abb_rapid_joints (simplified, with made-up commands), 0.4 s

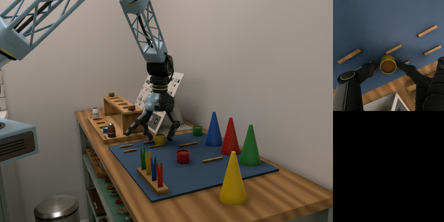R joints 45 44 39 108 -37 43 -104, 664 -158 46, -2 4 -100, -48 88 5, 55, tips 0 -41 176, 30 125 157, 0 38 178, -30 124 157. Torso joints 525. Base. Camera -261 -901 411, 78 59 -22, 60 -80 -4
MoveAbsJ [45.0,44.0,39.0,108.2,-36.6,43.0,-104.2], v10, fine, tool0;
g_MoveTo 55.1;
Set_thumb [0.0,-40.6,176.3];
Set_index [30.3,124.6,156.9];
Set_middle [0.0,37.8,178.1];
Set_ring [-30.3,124.4,157.3];
Set_torso [524.8];
Set_base [0.0,0.0,0.0];

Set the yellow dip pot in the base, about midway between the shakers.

g_MoveTo 39.3;
Set_thumb [0.0,-32.4,176.2];
Set_index [30.3,124.9,156.6];
Set_middle [0.0,31.1,178.0];
Set_ring [-30.3,124.7,157.3];
